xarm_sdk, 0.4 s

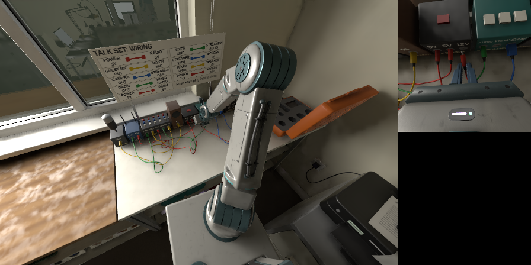R 568 -68 48, 54 6 -84, 11 -99 0, 10. Base. Camera -2 125 639, 62 -21 -75, -32 -95 0
arm.set_servo_cartesian([568.3, -67.8, 47.7, -179.7, -32.7, 6.4])
arm.set_gripper_position(80)
base.move(0.0, 0.0, 0.0)

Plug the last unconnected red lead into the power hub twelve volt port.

arm.set_servo_cartesian([576.6, -67.2, 48.7, -179.6, -28.0, 6.0])
arm.set_gripper_position(4)
base.move(0.2, 0.0, 0.0)
